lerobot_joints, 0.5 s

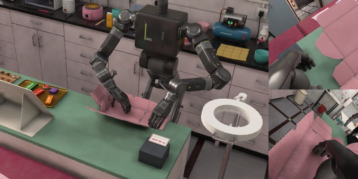R joints 38 19 -39 89 65 -81 -52, 444 -37 816, 4 1 -100, -3 100 1, 85, tips 15 -4 124, 21 96 125, 5 95 124, -12 97 121, -28 98 106. L joints 51 46 -50 94 55 -61 33, 554 216 890, -4 -21 -98, -99 15 0, 52, tips 15 -14 124, 21 -80 125, 4 -81 125, -13 -81 121, -28 -83 109. Torso joints 306. Camera 1909 685 2005, -77 -34 -54, -43 90 5
{"right_j1.pos": 37.8, "right_j2.pos": 18.8, "right_j3.pos": -39.3, "right_j4.pos": 89.2, "right_j5.pos": 65.3, "right_j6.pos": -81.3, "right_j7.pos": -52.0, "right_grip.pos": 89, "right_thumb_x.pos": 15.4, "right_thumb_y.pos": -4.2, "right_thumb_z.pos": 124.1, "right_index_x.pos": 20.9, "right_index_y.pos": 96.4, "right_index_z.pos": 125.5, "right_middle_x.pos": 4.9, "right_middle_y.pos": 95.5, "right_middle_z.pos": 124.5, "right_ring_x.pos": -12.4, "right_ring_y.pos": 97.1, "right_ring_z.pos": 121.5, "right_little_x.pos": -28.0, "right_little_y.pos": 97.7, "right_little_z.pos": 105.8, "left_j1.pos": 50.9, "left_j2.pos": 46.2, "left_j3.pos": -50.1, "left_j4.pos": 94.1, "left_j5.pos": 55.2, "left_j6.pos": -61.3, "left_j7.pos": 33.2, "left_grip.pos": 54, "left_thumb_x.pos": 14.9, "left_thumb_y.pos": -13.9, "left_thumb_z.pos": 124.4, "left_index_x.pos": 20.8, "left_index_y.pos": -80.1, "left_index_z.pos": 125.3, "left_middle_x.pos": 4.0, "left_middle_y.pos": -80.7, "left_middle_z.pos": 125.3, "left_ring_x.pos": -12.5, "left_ring_y.pos": -81.2, "left_ring_z.pos": 121.5, "left_little_x.pos": -27.6, "left_little_y.pos": -83.1, "left_little_z.pos": 109.4, "t1.pos": 306.3}

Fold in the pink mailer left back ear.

{"right_j1.pos": 37.3, "right_j2.pos": 18.8, "right_j3.pos": -39.6, "right_j4.pos": 88.1, "right_j5.pos": 65.0, "right_j6.pos": -80.7, "right_j7.pos": -52.9, "right_grip.pos": 88, "right_thumb_x.pos": 15.0, "right_thumb_y.pos": -2.9, "right_thumb_z.pos": 124.3, "right_index_x.pos": 20.8, "right_index_y.pos": 96.7, "right_index_z.pos": 125.5, "right_middle_x.pos": 2.9, "right_middle_y.pos": 97.6, "right_middle_z.pos": 125.5, "right_ring_x.pos": -12.4, "right_ring_y.pos": 97.3, "right_ring_z.pos": 121.5, "right_little_x.pos": -27.8, "right_little_y.pos": 97.6, "right_little_z.pos": 105.8, "left_j1.pos": 44.1, "left_j2.pos": 44.3, "left_j3.pos": -53.6, "left_j4.pos": 97.0, "left_j5.pos": 45.4, "left_j6.pos": -56.1, "left_j7.pos": 40.1, "left_grip.pos": 54, "left_thumb_x.pos": 15.1, "left_thumb_y.pos": -13.5, "left_thumb_z.pos": 124.4, "left_index_x.pos": 20.8, "left_index_y.pos": -80.3, "left_index_z.pos": 125.3, "left_middle_x.pos": 4.0, "left_middle_y.pos": -81.0, "left_middle_z.pos": 125.2, "left_ring_x.pos": -12.5, "left_ring_y.pos": -81.8, "left_ring_z.pos": 121.4, "left_little_x.pos": -27.5, "left_little_y.pos": -83.9, "left_little_z.pos": 109.4, "t1.pos": 306.3}
